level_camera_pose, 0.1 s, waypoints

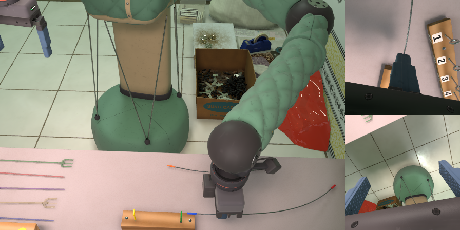R -343 476 701, 0 100 0, -98 0 21, 110. L 103 671 395, 0 100 0, 0 0 -100, 0. Camera 742, 0 70 71, 100 0 0
R414619425500600500402500521110 L526668349500600500500500400000

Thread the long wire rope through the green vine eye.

L526669349500600500501500400000
